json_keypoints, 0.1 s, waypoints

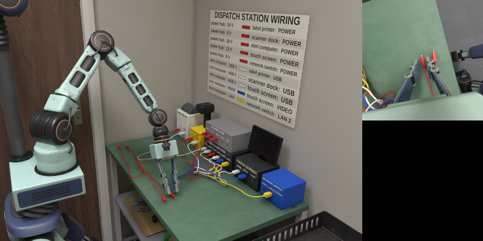R 419 -129 36, 0 -42 -91, -100 -1 1, 21. Base. Camera -78 -1112 730, 45 82 -35, 88 -48 1
{"arm": {"points": [418.8, -78.5, 145.0, 439.1, -129.1, 36.1, 398.2, -129.6, 36.4]}, "base": [0.0, 0.0, 0.000]}

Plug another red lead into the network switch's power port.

{"arm": {"points": [419.2, -77.8, 129.8, 439.5, -128.5, 21.0, 398.6, -129.0, 21.2]}, "base": [0.9, 0.0, 0.000]}
